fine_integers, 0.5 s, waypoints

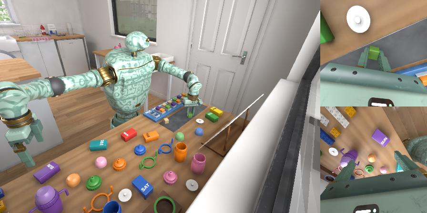R 417 -709 983, 1 1 -100, -87 49 0, 110. L 589 89 828, 1 0 -100, -64 -77 0, 27. Base. Camera 991 -730 1411, -54 66 -51, 76 65 4
41653,-70923,98299,-15889,27009,18,11000,58936,8879,82843,29524,-10712,138,2703,0,0,0

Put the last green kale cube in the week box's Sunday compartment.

41667,-70979,98193,-15906,26969,-41,11000,58176,8230,86343,29564,-10582,12,2103,-26,0,7
